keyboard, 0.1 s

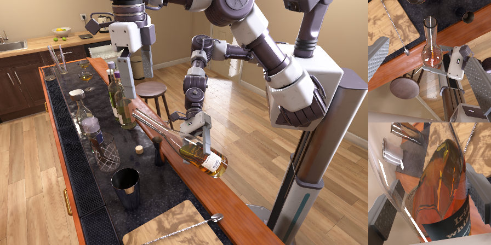R 29 479 481, 0 34 -94, -68 68 25, 78. L -110 224 480, 0 100 0, 22 0 98, 104. Camera 647, -1 59 81, 100 2 0

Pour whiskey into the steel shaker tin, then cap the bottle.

R> a4 r3 s1 e1 j4 x10
